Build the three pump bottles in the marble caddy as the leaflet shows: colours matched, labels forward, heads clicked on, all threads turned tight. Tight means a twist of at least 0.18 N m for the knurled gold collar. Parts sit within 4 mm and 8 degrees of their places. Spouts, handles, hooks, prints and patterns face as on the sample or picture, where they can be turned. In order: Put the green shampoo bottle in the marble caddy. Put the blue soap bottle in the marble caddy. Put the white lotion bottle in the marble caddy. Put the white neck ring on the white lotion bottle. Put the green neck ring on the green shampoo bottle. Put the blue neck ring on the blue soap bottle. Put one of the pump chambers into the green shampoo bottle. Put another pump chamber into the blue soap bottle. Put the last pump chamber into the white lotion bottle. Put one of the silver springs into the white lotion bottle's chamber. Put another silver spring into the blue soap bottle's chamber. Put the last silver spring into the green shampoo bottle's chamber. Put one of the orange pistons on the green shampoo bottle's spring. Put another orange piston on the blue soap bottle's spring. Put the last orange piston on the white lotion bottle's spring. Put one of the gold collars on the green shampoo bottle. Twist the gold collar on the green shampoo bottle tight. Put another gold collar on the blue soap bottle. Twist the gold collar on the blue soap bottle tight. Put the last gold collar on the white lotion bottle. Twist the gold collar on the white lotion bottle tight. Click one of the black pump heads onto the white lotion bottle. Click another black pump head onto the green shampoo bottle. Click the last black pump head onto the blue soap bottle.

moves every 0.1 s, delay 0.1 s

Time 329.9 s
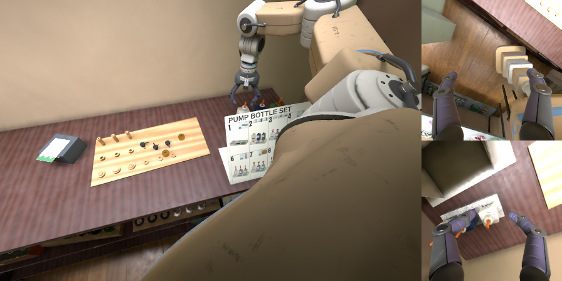C553 R534617389503599490401505516059t500462646i500538646e565529355 L385546232500600500567500574126t500575646i500426647e407478181 E452553

R439507479497453505500
R437506478498452506500
R439506476499454507500
R441507474500454507500
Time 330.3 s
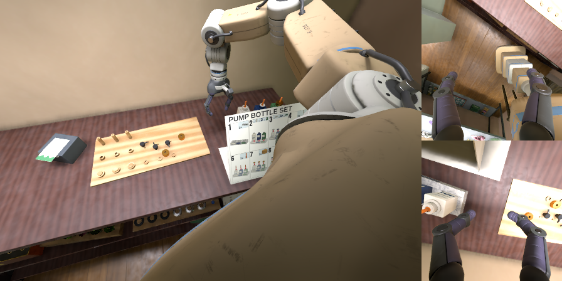C553 R507620380504599489415497447059t500462646i500538646e546528358 L385545231500600500567500574126t500575646i500426647e407477181 E452553

R440508473501453506500
R440509471502453506500
R441511469502453505500
R444514469503453505500
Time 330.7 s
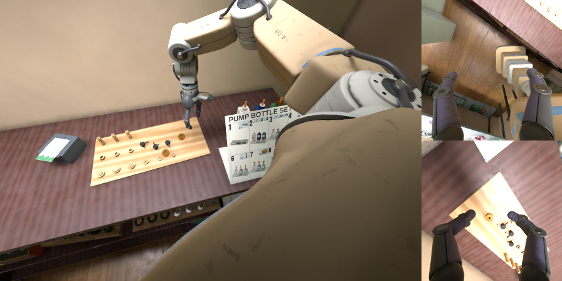C553 R481624369502600492470493405059t500462646i500538646e527529355 L386545231500600500567500574126t500575646i500426647e408477181 E452553

R444519469503452505500
R448525472504457504500
R452532475504465502500e450534462
R464535481503476502500e462542463
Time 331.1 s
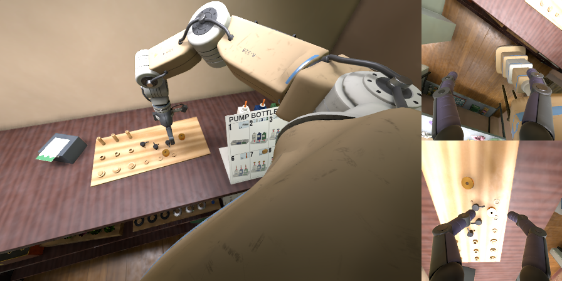C553 R457634357501600497537497407059t500462646i500538646e505534344 L386545231500600500567500574126t500575646i500426647e408477181 E452553

R479535488502487502500e473543466
R492529495501494501500e483534471
R499520499
R501510501
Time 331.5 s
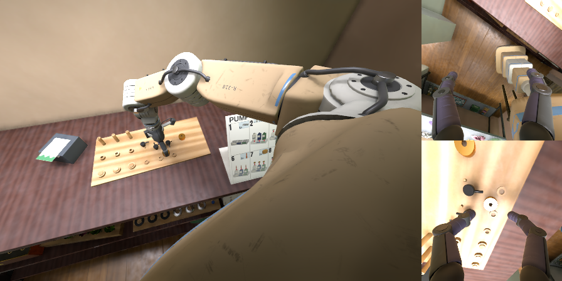C553 R448649352501600499554499416059t500462646i500538646e492550330 L386545231500600500567500574126t500575646i500426647e408477181 E452553

hold
hold
hold
hold
hold
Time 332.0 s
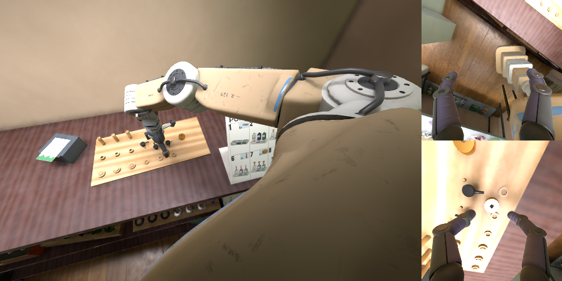C553 R448651352500600499554499416059t500462646i500538646e491553327 L386545231500600500567500574126t500575646i500426647e408477181 E452553

R504498499
R506498500
hold
hold
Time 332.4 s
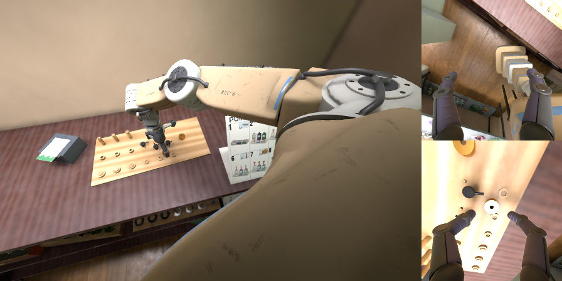C553 R449651353500600499553499415059t500462646i500538646e491553328 L386545231500600500567500574126t500575646i500426647e408477181 E452553

hold
hold
hold
hold
hold
hold
R503499498
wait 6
R503503500t500505500i500495500
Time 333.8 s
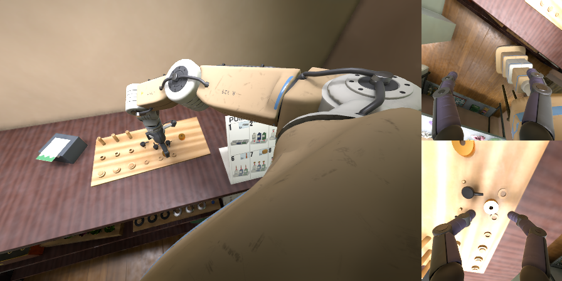C553 R449651352500600499553499415059t500462646i500538646e492553329 L386545231500600500567500574126t500575646i500426647e408477181 E452553

R504508501
R504511500t500505500i500495500
R503512500t500505500i500495500
R502510499t500505500i500495500
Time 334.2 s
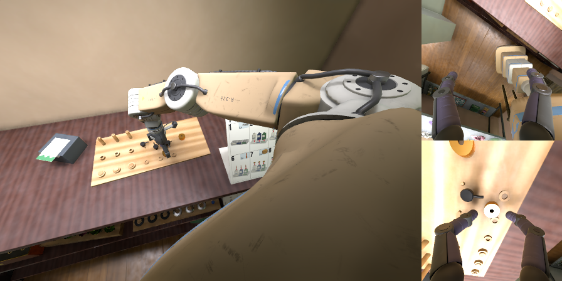C553 R449654353500600499553499415051t500466646i500534647e491557326 L386545231500600500567500574126t500575646i500426647e408477181 E452553

R503506499i500494499
R503503499t500516496i500475493
Rt500508499i500489498
R503498499t500497501i500504502
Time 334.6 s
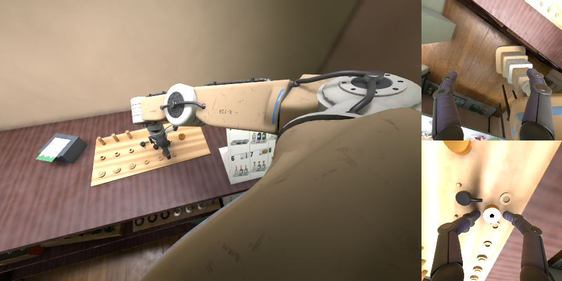C553 R449658353500600499553499415034t500473645i500525645e490562322 L386545231500600500567500574126t500575646i500426647e408477181 E452553

Ri500509502
Rt500494501i500509502
Rt500504500i500496500
Rt500505500i500495500
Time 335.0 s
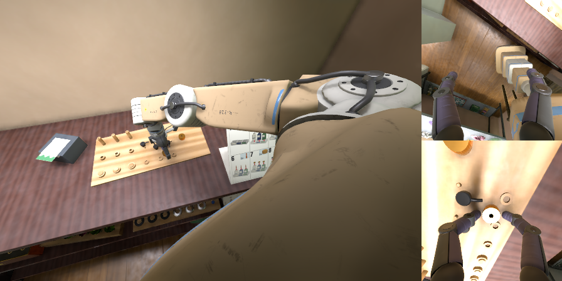C553 R449658353500600499553499415040t500471646i500528647e490562322 L386545231500600500567500574126t500575646i500426647e408477181 E452553

Rt500505500
Rt500505500i500495500
Rt500505500i500495500
Rt500501500i500498500
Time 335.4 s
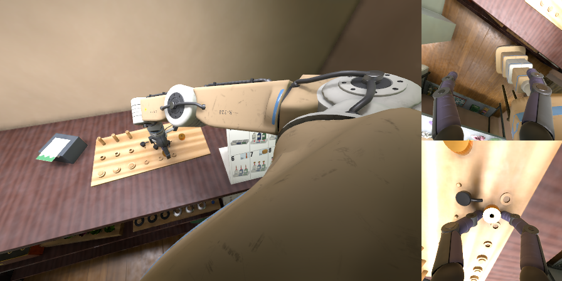C553 R449658353500600499553499415030t500477646i500523647e490562322 L386545231500600500567500574126t500575646i500426647e408477181 E452553

Rt500508497i500488496
Rt500516494i500476490
Rt500522491i500468485
Rt500521491
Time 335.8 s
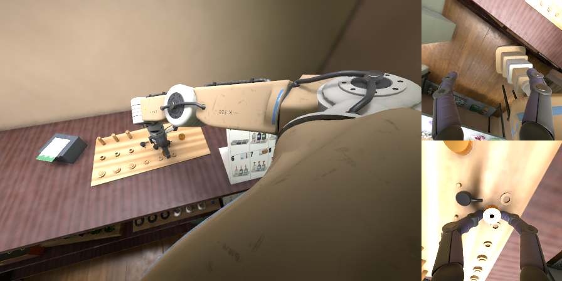C553 R449658353500600499553499415026t500478646i500521646e490562322 L386545231500600500567500574126t500575646i500426647e408477181 E452553

Rt500522491i500469486
hold
Rt500521491
R503496499
R503489499
R505480499
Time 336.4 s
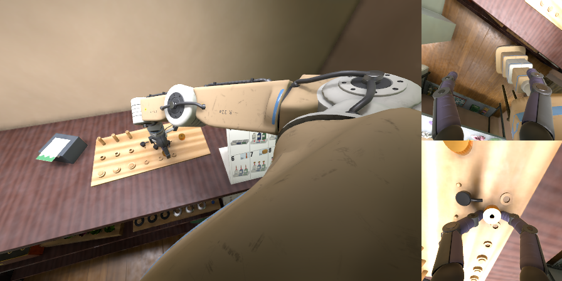C553 R449658353500600499553499415025t500479646i500521646e490562322 L386545231500600500567500574126t500575646i500426647e408477181 E452553

R511466501500499500500
R518454505500497500500
R531449511500491500500
R545451516500486500500
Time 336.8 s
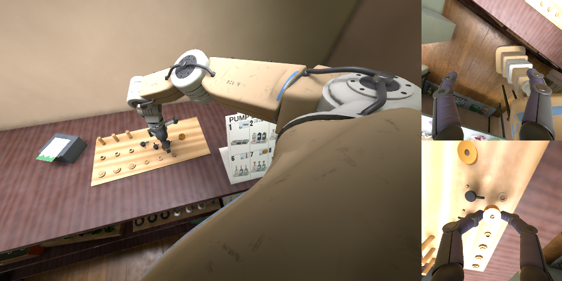C553 R452646355500600500555500416025t500479645i500521646e497548336 L386545231500600500567500574126t500575646i500426647e408477181 E452553

R553460519499483499500
R559467522499481499500
R562474524499480499500
R562478524499480499500
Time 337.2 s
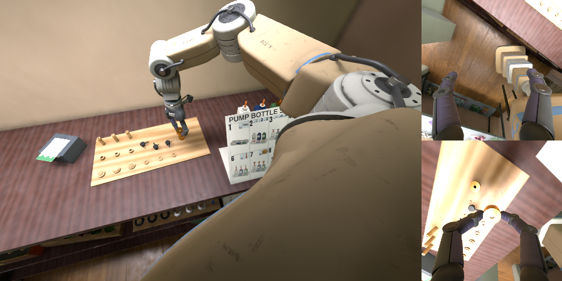C553 R472628363499600501574501432025t500479645i500521646e520533353 L386545231500600500567500574126t500575646i500426647e408477181 E452553

R563481524499480499500
R563483524499480499500e550486504
R562486524500481499500e547490500
R563486525500480499500e545494497
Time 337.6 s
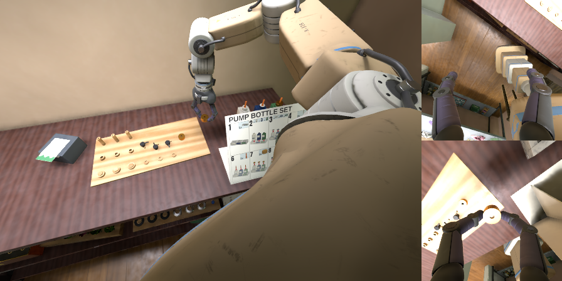C553 R499619374499600500590501457025t500479645i500521646e545526357 L386545231500600500567500574126t500575646i500426647e407477181 E452553

R562487524500480499500e541496494
R562487524500480499500
R561487524500480499500
R561487524501481499500
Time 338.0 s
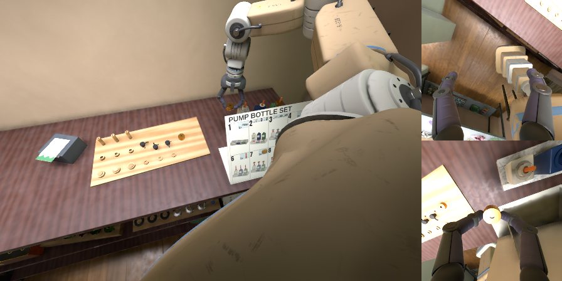C553 R526614385499600500599501486025t500479645i500521646e566524355 L385545232500600500567500574126t500575646i500426647e407477181 E452553

R560490524501482499500
R558494523501484499500
R548501519501490499500
R534508513501495499500
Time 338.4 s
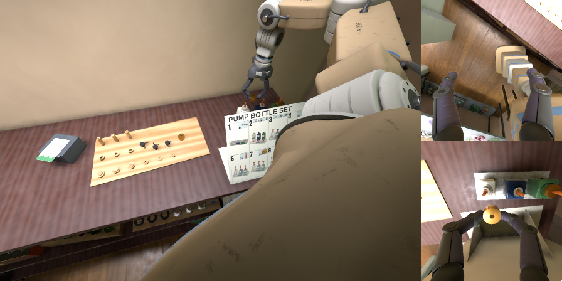C553 R552611395499600500599501512025t500479645i500521646e577526351 L385545232500600500567500574126t500575646i500426647e407477181 E452553

R519511507
R507510502
R502505500
R500500499500500499500
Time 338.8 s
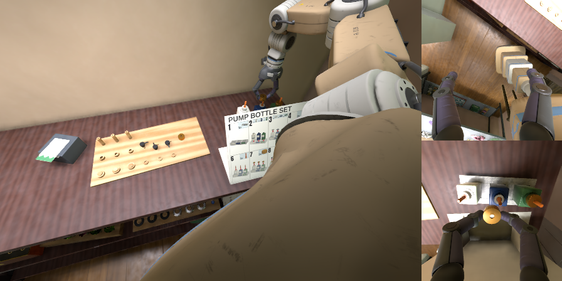C553 R561616399499600500599501517025t500479645i500521646e577528351 L385545231500600500567500574126t500575646i500426647e407477181 E452553

hold
R500498498
hold
R500498498
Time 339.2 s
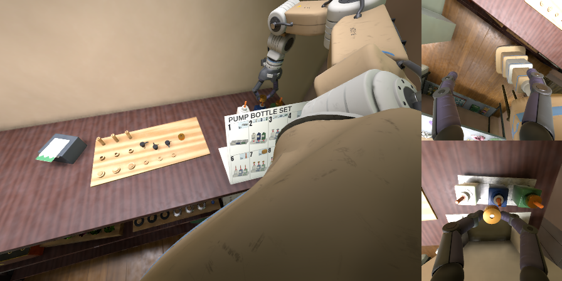C553 R562616399500600500599500517025t500479645i500521646e576528351 L385545231500600500567500574126t500575646i500426647e407477181 E452553

hold
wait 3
R498498498
R497498498
hold
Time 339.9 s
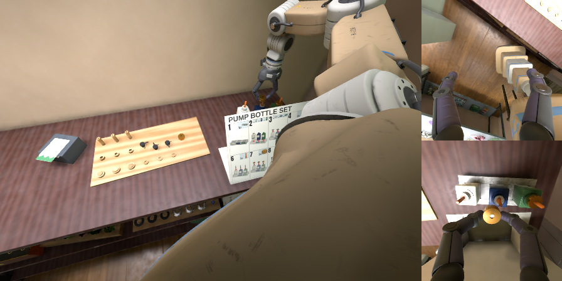C553 R561616399500600500599500517025t500479645i500521646e576528351 L385545231500600500567500574126t500575646i500426647e407477181 E452553

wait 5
R501498499
R503499500
R504500501
R504500501
